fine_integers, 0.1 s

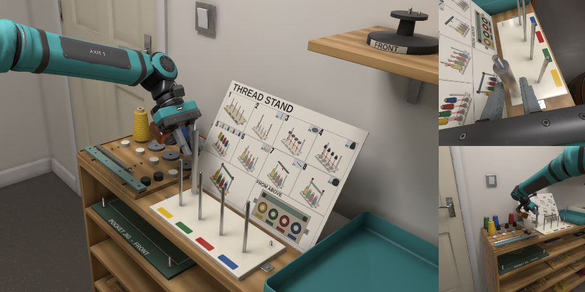R 587 -300 137, -22 -66 -72, -95 31 0, 26. Camera -221 -841 648, 77 44 -46, 52 -86 4
58739,-29967,13683,14383,-19930,5832,2608

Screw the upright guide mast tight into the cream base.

58594,-30084,14792,17004,-19692,5591,2608
